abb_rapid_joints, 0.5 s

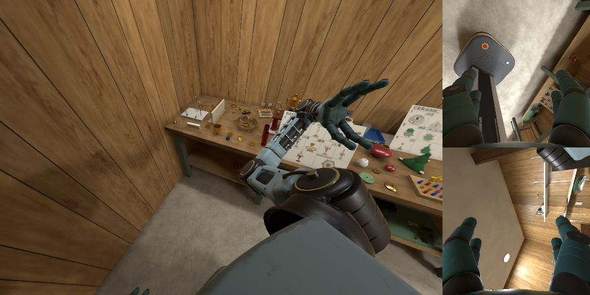R joints 39 14 73 99 5 106 47, 109 -477 1321, -65 59 48, -39 28 -88, 112, tips 19 -66 131, 19 66 131, -19 66 131, -19 -66 131. L joints -42 12 0 132 -150 81 -40, 239 171 837, 11 -37 -92, 67 -65 35, 112, tips 19 66 131, 19 -66 131, -19 -66 131, -19 66 131. Torso joints 800. Base. Head -42 45. Camera 112 -56 1503, 53 -47 -71, -67 -74 0
T_ROB_R: MoveAbsJ [38.8,13.7,73.1,99.3,5.5,106.2,46.8], vmax, fine, tool0;
T_ROB_R: g_MoveTo 111.7;
T_ROB_R: Set_thumb [18.6,-66.0,131.1];
T_ROB_R: Set_index [18.6,65.8,131.2];
T_ROB_R: Set_middle [-18.6,65.8,131.2];
T_ROB_R: Set_ring [-18.6,-65.9,131.1];
T_ROB_L: MoveAbsJ [-41.9,11.5,0.1,132.2,-150.2,80.6,-40.3], vmax, fine, tool0;
T_ROB_L: g_MoveTo 111.7;
T_ROB_L: Set_thumb [18.6,66.1,131.1];
T_ROB_L: Set_index [18.6,-66.1,131.0];
T_ROB_L: Set_middle [-18.6,-66.1,131.0];
T_ROB_L: Set_ring [-18.6,66.1,131.0];
Set_torso [799.8];
Set_base [0.0,0.0,0.0];
Set_head [-41.9,44.9];

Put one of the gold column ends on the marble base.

T_ROB_R: MoveAbsJ [7.2,17.7,59.6,93.3,-43.3,114.0,53.8], vmax, fine, tool0;
T_ROB_R: Set_thumb [18.6,-65.8,131.2];
T_ROB_R: Set_index [18.6,65.7,131.2];
T_ROB_R: Set_middle [-18.6,65.7,131.2];
T_ROB_R: Set_ring [-18.6,-65.7,131.2];
T_ROB_L: MoveAbsJ [-41.8,11.6,0.1,132.1,-150.2,80.6,-40.3], vmax, fine, tool0;
